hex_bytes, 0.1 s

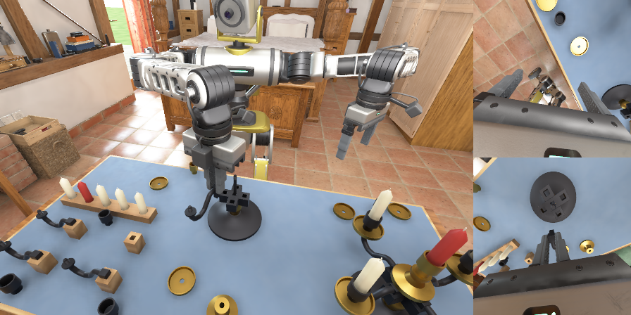R -40 323 345, -1 100 0, 85 1 -52, 13. L 321 322 499, 0 100 0, -81 0 -59, 110. Base. Camera 488, 1 59 81, 100 -1 0

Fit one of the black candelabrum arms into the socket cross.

86687E8178038006F5FFF800800800800800800000800800800
